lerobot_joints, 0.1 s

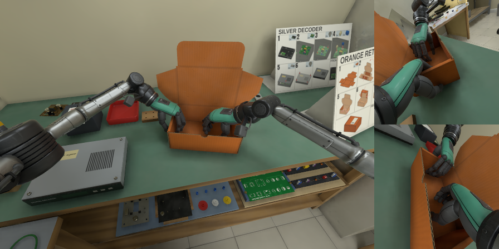R joints 65 36 -64 90 75 -50 -17, 567 -32 21, 8 12 -99, 49 86 14, 36, tips 16 23 124, 21 74 125, 4 75 125, -12 75 121, -28 77 109. L joints 74 30 -65 54 114 -81 -68, 564 116 23, -22 -17 -96, -6 98 -17, 8, tips 17 -32 123, 21 -54 124, 4 -57 123, -13 -59 121, -29 -59 109. Torso joints 220. Base. Head 7 34. Camera 151 10 455, 72 10 -68, 12 -99 -2
{"right_j1.pos": 65.4, "right_j2.pos": 36.2, "right_j3.pos": -64.2, "right_j4.pos": 90.0, "right_j5.pos": 75.4, "right_j6.pos": -50.3, "right_j7.pos": -17.3, "right_grip.pos": 38, "right_thumb_x.pos": 15.7, "right_thumb_y.pos": 23.1, "right_thumb_z.pos": 123.9, "right_index_x.pos": 20.9, "right_index_y.pos": 74.5, "right_index_z.pos": 125.4, "right_middle_x.pos": 4.0, "right_middle_y.pos": 74.6, "right_middle_z.pos": 125.1, "right_ring_x.pos": -12.3, "right_ring_y.pos": 74.9, "right_ring_z.pos": 121.3, "right_little_x.pos": -28.1, "right_little_y.pos": 77.1, "right_little_z.pos": 109.2, "left_j1.pos": 74.4, "left_j2.pos": 29.7, "left_j3.pos": -65.1, "left_j4.pos": 54.3, "left_j5.pos": 114.1, "left_j6.pos": -81.0, "left_j7.pos": -67.9, "left_grip.pos": 9, "left_thumb_x.pos": 17.4, "left_thumb_y.pos": -32.1, "left_thumb_z.pos": 123.2, "left_index_x.pos": 20.8, "left_index_y.pos": -54.0, "left_index_z.pos": 124.1, "left_middle_x.pos": 4.1, "left_middle_y.pos": -56.6, "left_middle_z.pos": 123.4, "left_ring_x.pos": -12.6, "left_ring_y.pos": -59.2, "left_ring_z.pos": 121.0, "left_little_x.pos": -28.9, "left_little_y.pos": -58.6, "left_little_z.pos": 109.1, "t1.pos": 219.6, "forward.pos": 0.0, "left.pos": 0.0, "turn_left.pos": 0.0, "pan.pos": 6.8, "tilt.pos": 34.5}

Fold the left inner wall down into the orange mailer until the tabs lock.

{"right_j1.pos": 65.0, "right_j2.pos": 36.3, "right_j3.pos": -64.4, "right_j4.pos": 89.9, "right_j5.pos": 75.4, "right_j6.pos": -50.1, "right_j7.pos": -17.6, "right_grip.pos": 66, "right_thumb_x.pos": 19.7, "right_thumb_y.pos": 1.1, "right_thumb_z.pos": 123.9, "right_index_x.pos": 20.9, "right_index_y.pos": 80.7, "right_index_z.pos": 125.3, "right_middle_x.pos": 4.1, "right_middle_y.pos": 80.3, "right_middle_z.pos": 125.1, "right_ring_x.pos": -12.3, "right_ring_y.pos": 81.1, "right_ring_z.pos": 121.2, "right_little_x.pos": -28.0, "right_little_y.pos": 82.4, "right_little_z.pos": 109.0, "left_j1.pos": 74.3, "left_j2.pos": 29.1, "left_j3.pos": -64.7, "left_j4.pos": 52.6, "left_j5.pos": 115.0, "left_j6.pos": -82.6, "left_j7.pos": -66.6, "left_grip.pos": 11, "left_thumb_x.pos": 17.8, "left_thumb_y.pos": -31.9, "left_thumb_z.pos": 123.4, "left_index_x.pos": 20.8, "left_index_y.pos": -56.0, "left_index_z.pos": 124.1, "left_middle_x.pos": 4.1, "left_middle_y.pos": -57.8, "left_middle_z.pos": 123.4, "left_ring_x.pos": -12.6, "left_ring_y.pos": -61.2, "left_ring_z.pos": 121.0, "left_little_x.pos": -28.9, "left_little_y.pos": -60.6, "left_little_z.pos": 109.1, "t1.pos": 219.0, "forward.pos": 0.1, "left.pos": 0.1, "turn_left.pos": 0.0, "pan.pos": 6.8, "tilt.pos": 34.4}
